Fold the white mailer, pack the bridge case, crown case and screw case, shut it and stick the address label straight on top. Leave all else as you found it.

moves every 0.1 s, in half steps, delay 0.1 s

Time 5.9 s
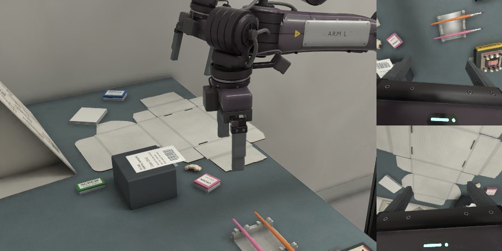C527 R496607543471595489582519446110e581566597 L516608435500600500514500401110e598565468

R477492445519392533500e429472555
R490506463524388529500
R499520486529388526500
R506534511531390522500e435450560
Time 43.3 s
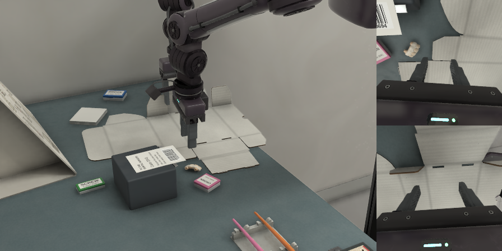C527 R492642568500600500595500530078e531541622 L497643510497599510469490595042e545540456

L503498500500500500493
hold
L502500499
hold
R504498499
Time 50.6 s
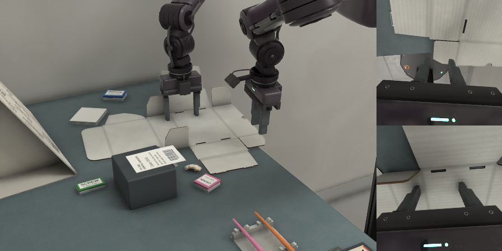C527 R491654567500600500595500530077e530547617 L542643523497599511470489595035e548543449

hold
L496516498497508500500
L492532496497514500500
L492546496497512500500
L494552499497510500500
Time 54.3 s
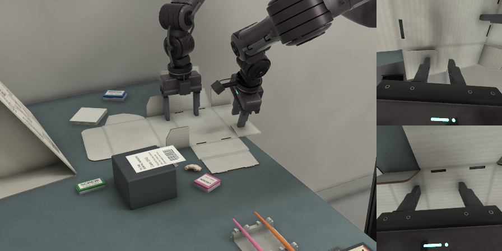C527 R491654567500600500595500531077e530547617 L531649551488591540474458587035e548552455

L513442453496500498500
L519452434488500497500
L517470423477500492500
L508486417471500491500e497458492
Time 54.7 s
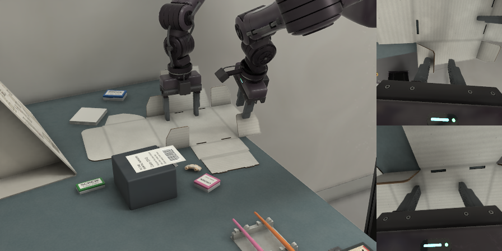C527 R491654567500600500595500531077e530547617 L534638539489593534473464589035e550543447

L480492415478500494500
L454496414486502495520
L456506406489504496500
L469512404488504497500
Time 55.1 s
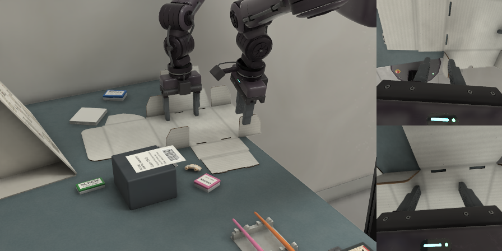C527 R491654567500600500595500531077e530546617 L529636521494598520472479594035e552537441

L482516409486504495500
L492516419485504496500
L496512441489504498500e507488490
L497508465493502498500
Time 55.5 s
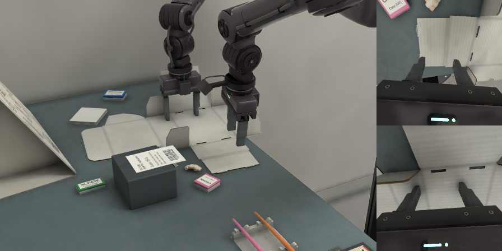C527 R491654567500600501595500531077e530547617 L525640502497599511475489596055e556535436

L498504484496502498500
hold
hold
hold
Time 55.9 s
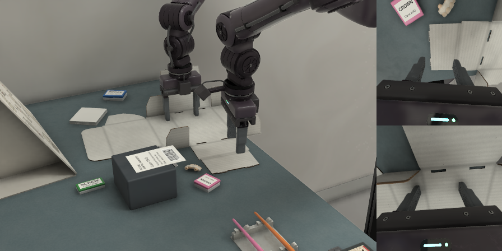C527 R491654567500600500595500531077e530547617 L525640498498600508476491597055e556534436

L497520500
L494540499498502501500
L496558501
L497564502500502500500
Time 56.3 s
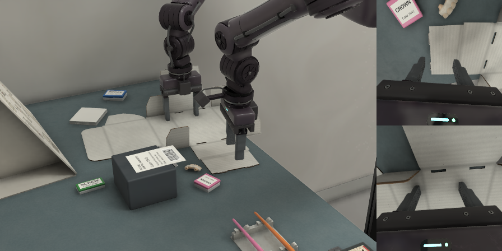C527 R491654567500600501595500531077e530547617 L524648498497600508477492597055e554538438

L496546505502502499500
L496520511502500499500
L495506514502500499500
L496504518
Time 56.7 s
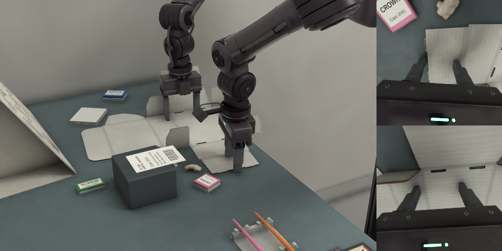C527 R491654567500600501595500531077e530547617 L523654499499600507477492597056e553542441

L494502519
L496502515
L496498511
L497494510502500506500
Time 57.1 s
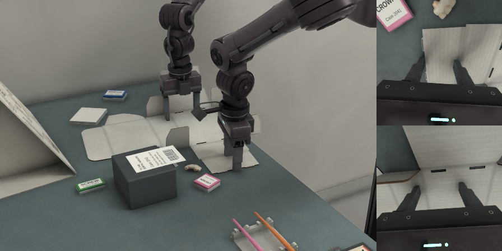C527 R491654567500600501595500531077e530547617 L523654500499600507477493597057e552542442

L497492510501500519500
L497490510501498529500
L496490511501494532500
L496488511500488530500e509502488
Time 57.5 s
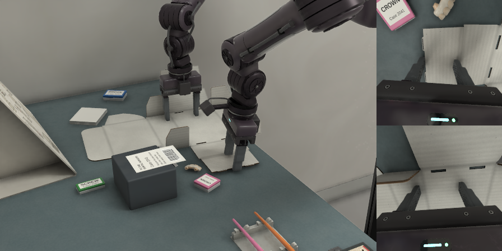C527 R491654567500600501595500531077e530547617 L523653500481598505477490597057e555542438

L493486510505478521500e509500486
L491484512514474509500e514500482
L491476514522486493500
L493466520529500481500
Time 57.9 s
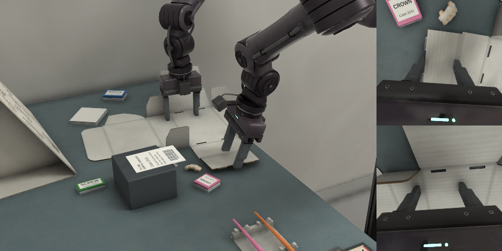C527 R491654567500600501595500531077e530547617 L522650501474596509464482591057e558542435

L490460530531512477500
L490458537529518479500
L486454545522516489500
L484454549516508501493
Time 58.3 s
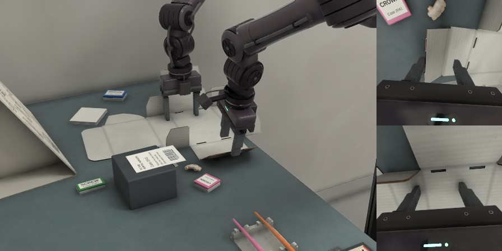C527 R491654567500600501595500531077e530547617 L521641506491596527469472591056e560538432

L482454550515504507500
L484454546515502507493
L484456549514500505493
L480462554511500502500
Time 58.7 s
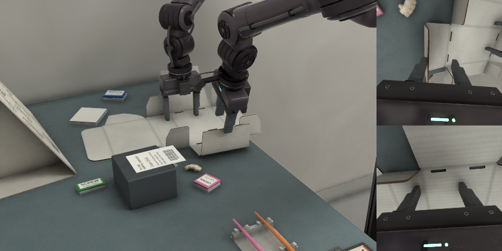C527 R491654567500600501595500531077e530547617 L517631516488592536472462588044e559536432

L479468565508500501493e471494534
L475474573505500504500e465494543
L473484582e458500558
L472494583e455504570
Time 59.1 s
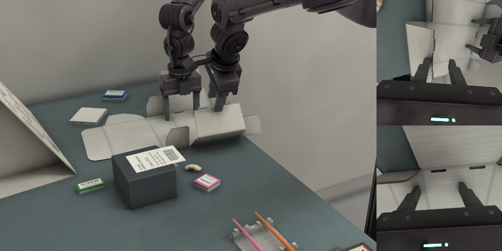C527 R491654567500600501595500531077e530546617 L512626532487591540472458586037e552535442

L478506568e467512559
L489510538e482510536
L509496476495500496497
L528482420485500493500
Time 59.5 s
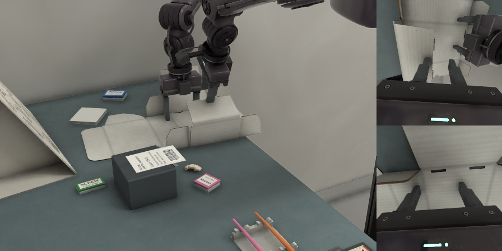C527 R491654567500600500595500531077e530547617 L510626539488592538472460587037e548535449

L533480396477500492500
L532488402473500490500
L525488422470500490500
L525484447467500492493
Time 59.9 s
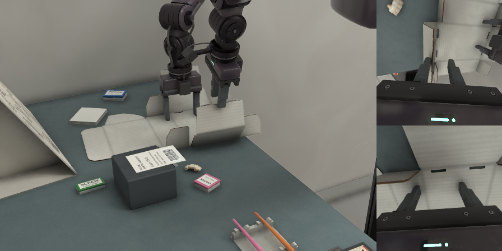C527 R491654567500600501595500531077e530547617 L517622519493598520470479593034e551528443

L551490492465498506500
L582502534465496523500e460480584
L590516558469498533500e451476628
L583524565476500535500e456480666
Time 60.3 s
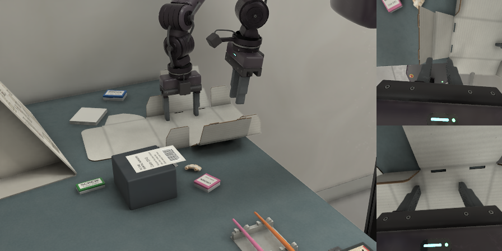C527 R491654567500600501595500531077e530546617 L532622523479598496469498595027e543522461

L573534565482498533500e474492683
L562540561487498529500e495518678
L544540550492500523500e510530642
L523528528498500514500e511528579
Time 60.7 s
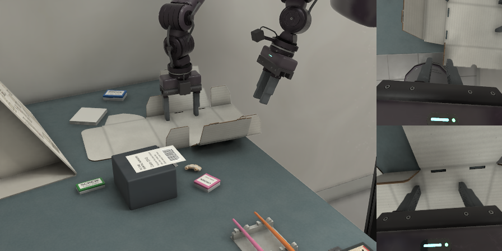C527 R491654567500600500595500531077e530547617 L545630536458590486469501595027e542525498

L508512507
L500504497500500500500
hold
hold
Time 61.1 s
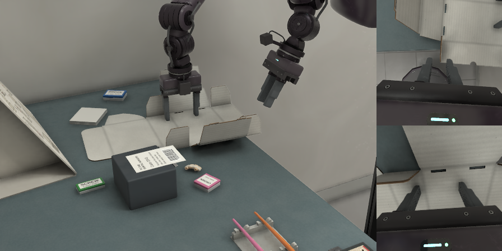C527 R491654567500600500595500531077e530547617 L546632537456588485469500595027e542527501

hold
hold
L502500499
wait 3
Le497510490
Le495524484
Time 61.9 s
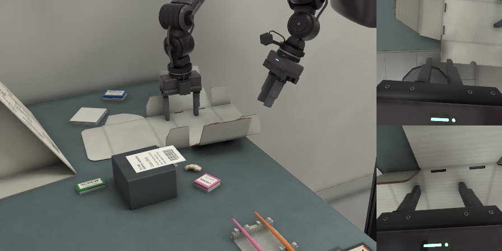C527 R491654567500600500595500531077e530547617 L546632537456589485469500595027e542528500

Le496528481
L500500500504494499523
L501502504510480497500
L503508510520462493500
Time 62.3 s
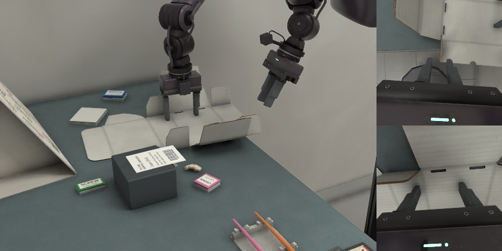C527 R491654567500600500595500531077e530546617 L546632538457589486466498594027e541532497

L503512520530440487500
L499514526536426488500
L496518528535420497500
L491522532532418506500
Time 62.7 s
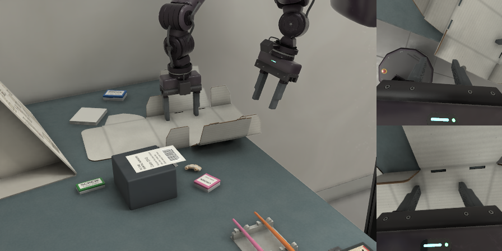C527 R491654567500600500595500531077e530546617 L546635542470595489426484565050e541538490

L486524535528418514500
L477532537527418523500
L469548538529424529500
L465552533526436528500
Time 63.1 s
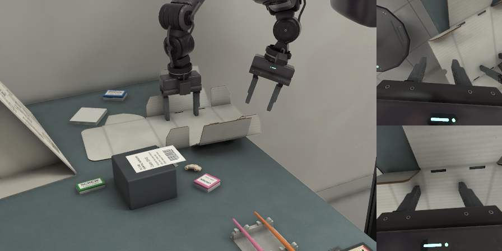C527 R491654567500600500595500531077e530546617 L542641551464593490407464505050e544548498

L469546525521456525500
L477534517515474517500e515536514
L489516506506490508500
L497502500502498503500
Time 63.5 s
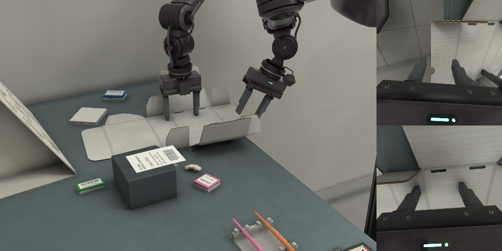C527 R491654567500600500595500531077e530547617 L536651556453588490417452473050e547556502

hold
hold
L492522496501502502500
L481538494502502503500e505522486
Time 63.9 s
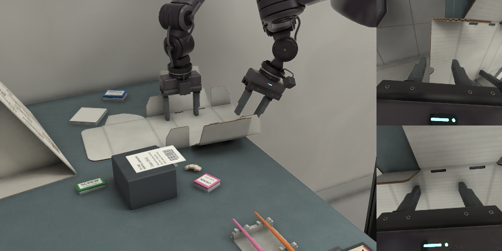C527 R491654567500600500595500531077e530547617 L536651556452587491417451472050e547556502

L477526492501502502500e503522480
L477506492e498510477
L483488497508504497500
L490476503514506492491
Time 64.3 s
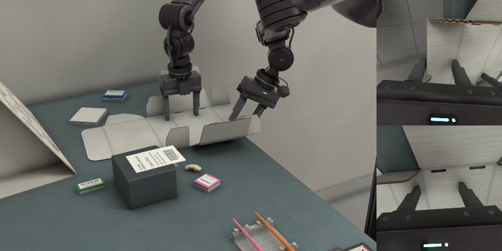C527 R491654567500600500595500531077e530547617 L532655555452587492417451473051e547559496

L489472508522506486500
L488470514529508481480
L485470516533508478500
L479468518538506477478
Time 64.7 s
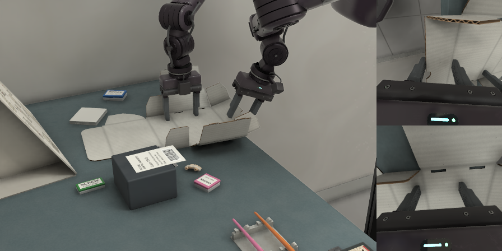C527 R491654567500600500595500531077e530547616 L532650557464593510410468472037e543553481

L473470517537506483500
R502500499 L504508495487498509500
L513522488
hold
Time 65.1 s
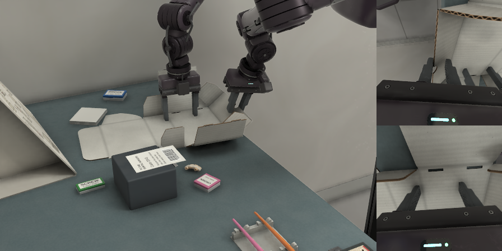C527 R490654566500600500595500531078e530547617 L531649557469594516408474471022e543554480

R505500504
L505498496
hold
hold
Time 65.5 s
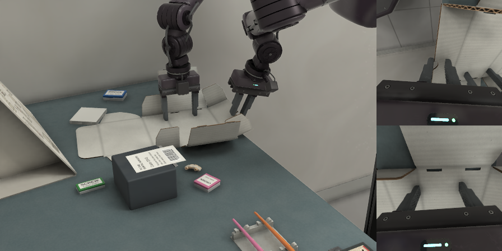C527 R490654567500600500595500531078e530546617 L531649558467593514409472471022e543553480

hold
R503506500500506500500 L506496498500500500518
R503514500501512502500 L508496494499500498500
R504520502501510502500 L507502485491502492500
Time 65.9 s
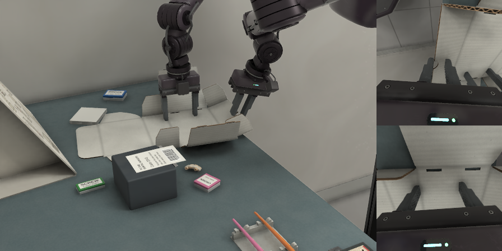C527 R490654567500600500596500528078e530547617 L532649557467593514408472471022e543553479

R506524501 L502510479485502483500
R508524501 L499514478483502480500
R511524502 L500514480483502480500
L500508487489500488500
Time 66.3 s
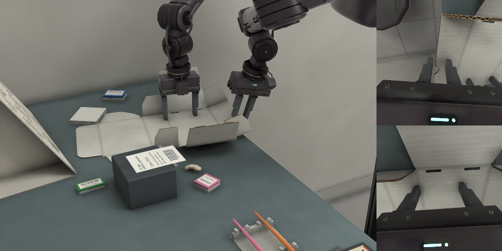C527 R490654567500600500597500526078e530547617 L532651553479598504405480475038e543554483

hold
hold
hold
hold
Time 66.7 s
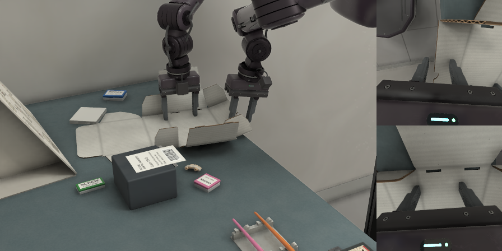C527 R490654567500600500597500526078e530547617 L532651552482598501405483475040e543554484

hold
L488500497503504500500e496490495
L478500497506506501500
L475490503515506504500
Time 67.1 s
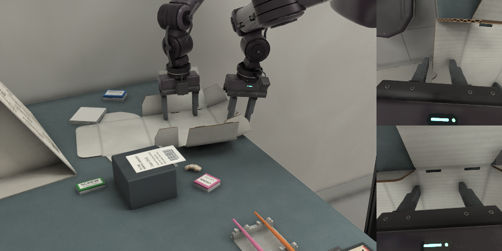C527 R490654567500600500597500526078e530547617 L529652552481598503404483477040e543552483

L480478513525506507490
L479474518532504509500
L477478519532504509500
L482486513519502506500
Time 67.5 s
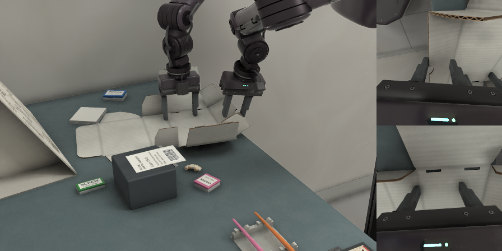C527 R490654567499600501597500526078e530547617 L527647555479595524404484478041e544551470

L488494507508500504500
hold
hold
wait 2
L477488509512500503488
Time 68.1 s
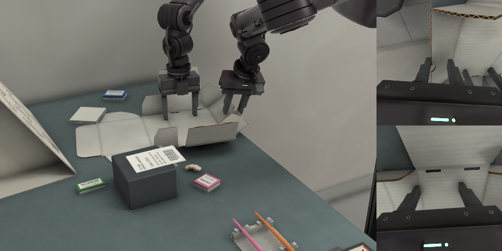C527 R490654567499600501597500526077e530547617 L527646555479594527404484479032e544551468

R511522502 L466478515526502501482
L462478513526500495500
R513522500500502500500 L460482510524500492500
L462490506520500490500e506498481
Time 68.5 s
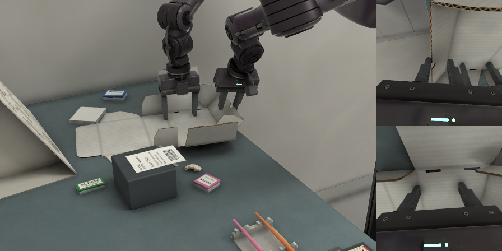C527 R490654567499600501597500526076e530547617 L522643558483590541403491478031e546551461

L464498502516498488500
L474510509
L486518515503500498500
L495522516500500500500
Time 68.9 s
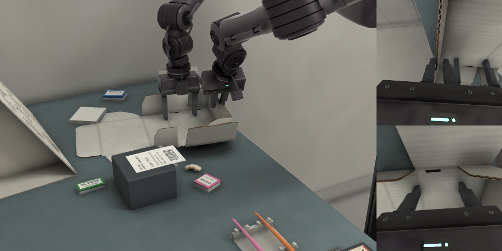C527 R490654567499600501597500526076e530547617 L516643559489586549403500478014e546552461

L495520514
L498514507
hold
hold
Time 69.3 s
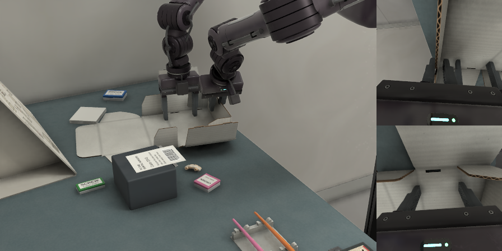C527 R490654567499600501597500526076e530547617 L516646562489586549402500478014e546554464

L499502498500500500485
hold
hold
hold
hold
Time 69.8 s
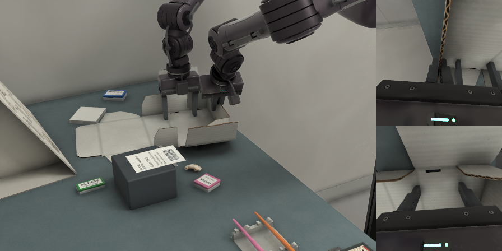C527 R490654567499600501597500525076e530547617 L515646562488586549403500478003e546554463

R510522500 L502502499
L502504499
L502512499
L502522499
L502524499
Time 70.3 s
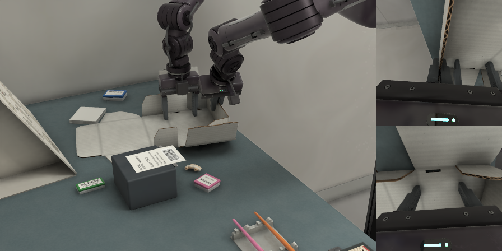C527 R490654567499600501597500525076e530547617 L515646562488586549403499478002e546554464

hold
hold
R507496500
R498472497497502500500
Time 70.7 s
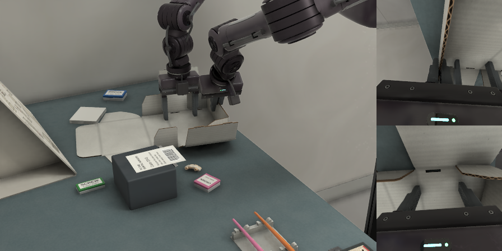C527 R491654567500600501597499526078e530547617 L515646562488586549403500478002e546554464

R443466487490504500500 L502524499
R400478482485504496500
R402492492488502497500
R430500512 L502524499499500498500
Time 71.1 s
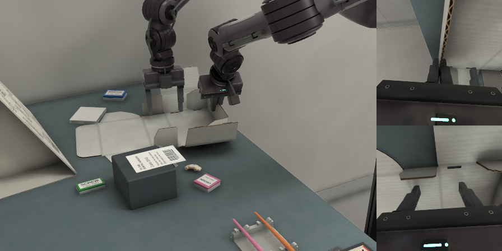C527 R475649565502600493597500523078e527547609 L515646562489586549403500478002e546554464

R463502535
R488502544
R507504537
R522502516
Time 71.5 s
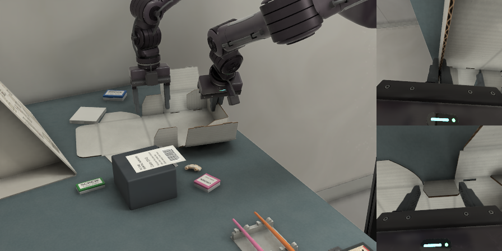C527 R471650572502600492597500523078e528547610 L515646562489586550403500478002e546554464

R524494505e502488523
R524484505
R529480506
R532478506
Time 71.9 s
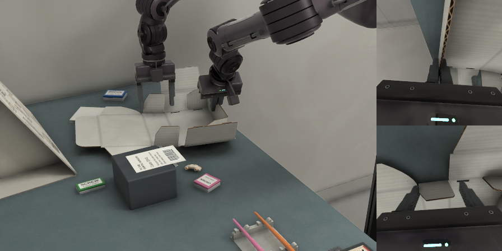C527 R474646573500600492597502523080e529543617 L515646562490586550402501479003e546554464

R536478505499500496500
R539480509
R542484509
R546488511
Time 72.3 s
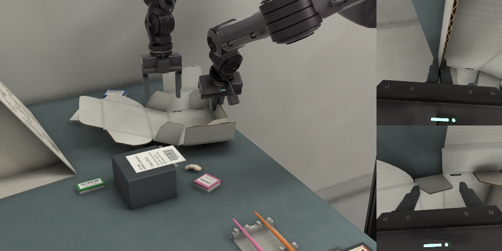C527 R479640574499600491597503523080e531540624 L516646562490586550402501480003e546554464

R550492510
R550496510
R551502512
R548506512502500493493
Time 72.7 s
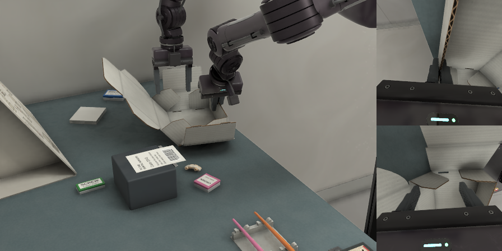C527 R488637576499600491597503523079e535539631 L516646562490586550402501480002e546554464

R546512511
R539518509502500493493
R529520509
R519520506
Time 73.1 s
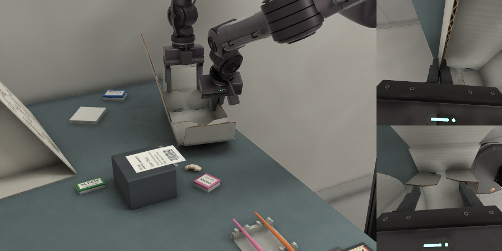C527 R495638577499600492597502523071e537539635 L516646562490586550402501480002e546554464

R511518504501500494493
R511520504
R505518504500500497493
hold
